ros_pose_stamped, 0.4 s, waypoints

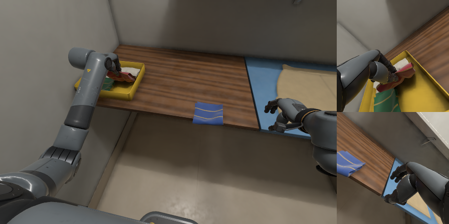R 514 -279 118, 25 0 -97, 97 0 25, 50, tips 17 13 124, 27 80 125, 6 80 125, -13 40 67. L 691 383 100, 27 -2 -96, -96 -1 -27, 0, tips 16 -36 125, 24 -53 126, 6 -53 126, -14 -43 56. Base. Head 11 50. Camera 125 15 547, 62 13 -77, 20 -98 0
right_pose: {position: {x: 0.5142, y: -0.2790, z: 0.1182}, orientation: {x: 0.701, y: 0.702, z: 0.089, w: 0.088}}
right_gripper: {position: 0.0504}
right_thumb: {thumb_x: 0.0166, thumb_y: 0.0133, thumb_z: 0.1238}
right_index: {index_x: 0.0266, index_y: 0.0800, index_z: 0.1246}
right_middle: {middle_x: 0.0056, middle_y: 0.0804, middle_z: 0.1246}
right_ring: {ring_x: -0.0131, ring_y: 0.0404, ring_z: 0.0669}
left_pose: {position: {x: 0.6908, y: 0.3835, z: 0.1005}, orientation: {x: -0.704, y: 0.697, z: -0.105, w: 0.090}}
left_gripper: {position: 0.0001}
left_thumb: {thumb_x: 0.0163, thumb_y: -0.0360, thumb_z: 0.1253}
left_index: {index_x: 0.0240, index_y: -0.0527, index_z: 0.1256}
left_middle: {middle_x: 0.0056, middle_y: -0.0526, middle_z: 0.1263}
left_ring: {ring_x: -0.0136, ring_y: -0.0433, ring_z: 0.0560}
base: {forward: 0.0000, left: 0.0000, turn_left: 0.000}
head: {pan: 0.199, tilt: 0.881}

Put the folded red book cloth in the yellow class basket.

right_pose: {position: {x: 0.5142, y: -0.2789, z: 0.1182}, orientation: {x: 0.701, y: 0.702, z: 0.089, w: 0.088}}
right_gripper: {position: 0.0497}
right_thumb: {thumb_x: 0.0165, thumb_y: 0.0134, thumb_z: 0.1238}
right_index: {index_x: 0.0264, index_y: 0.0794, index_z: 0.1244}
right_middle: {middle_x: 0.0056, middle_y: 0.0797, middle_z: 0.1249}
right_ring: {ring_x: -0.0131, ring_y: 0.0404, ring_z: 0.0670}
left_pose: {position: {x: 0.6602, y: 0.3896, z: 0.0957}, orientation: {x: -0.706, y: 0.699, z: -0.085, w: 0.077}}
left_thumb: {thumb_x: 0.0193, thumb_y: -0.0635, thumb_z: 0.1153}
left_index: {index_x: 0.0230, index_y: -0.0390, index_z: 0.1206}
left_middle: {middle_x: 0.0056, middle_y: -0.0403, middle_z: 0.1199}
left_ring: {ring_x: -0.0134, ring_y: -0.0428, ring_z: 0.0562}
